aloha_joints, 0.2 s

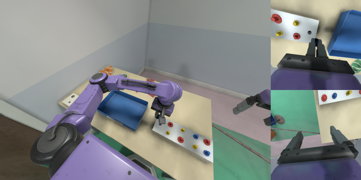R joints 152 47 34 97 -22 -101 59, 499 -312 1038, 0 0 -100, 0 100 0, 94. L joints 83 28 103 116 -47 -127 132, 384 31 916, 0 1 -100, 0 100 1, 11. Torso joints 675. Base. Head 28 48. Camera 120 36 1389, 59 31 -74, 47 -88 0
[1.440, 0.488, 1.789, 2.023, -0.819, -2.215, 2.310, 0.11, 2.647, 0.819, 0.593, 1.688, -0.386, -1.767, 1.033, 1.00, 0.675, 0.000, 0.000, 0.000, 0.489, 0.839]

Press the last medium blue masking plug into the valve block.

[1.406, 0.409, 1.778, 1.985, -0.877, -2.200, 2.332, 0.00, 2.646, 0.819, 0.594, 1.689, -0.386, -1.766, 1.033, 1.00, 0.675, 0.000, 0.000, 0.000, 0.489, 0.839]
